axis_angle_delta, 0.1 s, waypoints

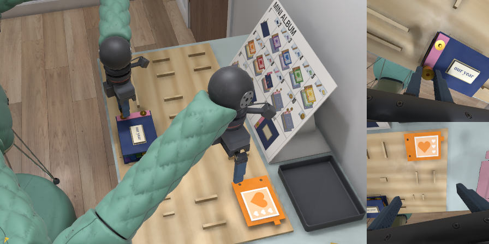R 624 -662 239, 0 0 -100, 0 -100 0, 110. L 495 -267 84, 0 0 -100, 7 -100 0, 23. Camera 290 -1255 1065, 25 64 -72, 92 -39 -2

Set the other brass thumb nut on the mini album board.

right position: 0.0 0.0 0.0
left position: 4.3 -3.1 0.6; rotation: 0.01 -0.01 -1.00 27.6; gripper: 0.0
